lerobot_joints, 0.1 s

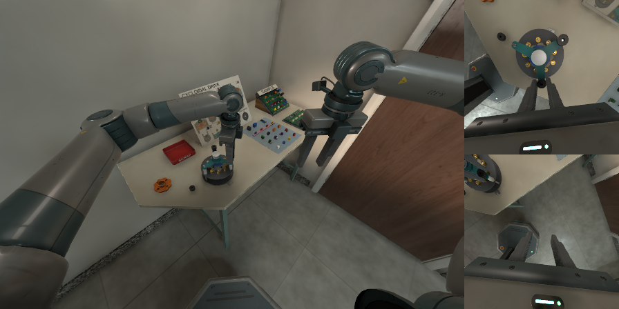R joints 105 56 -85 131 -72 98 -104, 439 -264 1008, 0 0 -100, 0 -100 0, 50. L joints 85 12 -82 91 85 -96 152, 594 -31 881, 0 0 -100, 95 -30 0, 24. Torso joints 624. Base. Camera 137 -7 1352, 71 -5 -70, -7 -100 0
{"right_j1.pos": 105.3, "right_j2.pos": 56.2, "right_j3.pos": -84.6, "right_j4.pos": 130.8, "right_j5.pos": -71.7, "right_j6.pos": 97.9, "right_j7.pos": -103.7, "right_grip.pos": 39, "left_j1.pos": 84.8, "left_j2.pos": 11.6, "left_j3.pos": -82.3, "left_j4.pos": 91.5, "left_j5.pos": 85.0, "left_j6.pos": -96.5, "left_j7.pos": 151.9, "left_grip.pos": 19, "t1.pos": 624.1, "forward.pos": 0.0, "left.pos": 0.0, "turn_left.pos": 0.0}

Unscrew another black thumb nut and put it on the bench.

{"right_j1.pos": 105.3, "right_j2.pos": 56.2, "right_j3.pos": -84.6, "right_j4.pos": 130.8, "right_j5.pos": -71.7, "right_j6.pos": 97.9, "right_j7.pos": -103.6, "right_grip.pos": 39, "left_j1.pos": 86.4, "left_j2.pos": 12.2, "left_j3.pos": -81.3, "left_j4.pos": 92.7, "left_j5.pos": 86.8, "left_j6.pos": -97.9, "left_j7.pos": 144.2, "left_grip.pos": 0, "t1.pos": 624.2, "forward.pos": -0.1, "left.pos": 0.0, "turn_left.pos": 0.0}
